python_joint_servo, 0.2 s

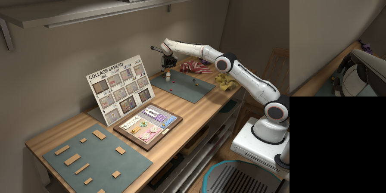R joints 2 59 38 -57 79 60, 890 -136 47, 12 5 -99, 30 -95 -1, 4, tips 24 48 154, 26 86 156, 9 61 105, -14 57 94, -31 56 84. Torso joints 379. Base. Camera 9 1129 790, 54 -64 -54, -75 -66 3
arm.servo_j([0.038, 1.036, 0.655, -0.997, 1.376, 1.045])
arm.gripper.move(0.004)
arm.move_thumb(0.024, 0.048, 0.154)
arm.move_index(0.026, 0.086, 0.156)
arm.move_middle(0.009, 0.061, 0.105)
arm.move_ring(-0.014, 0.057, 0.094)
arm.move_little(-0.031, 0.056, 0.084)
torso.move(0.379)
base.move(0.000, 0.000, 0.000)

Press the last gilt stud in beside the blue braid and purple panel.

arm.servo_j([0.038, 1.042, 0.653, -1.001, 1.364, 1.061])
arm.gripper.move(0.005)
arm.move_index(0.026, 0.085, 0.156)
arm.move_ring(-0.014, 0.057, 0.093)
arm.move_little(-0.030, 0.055, 0.084)
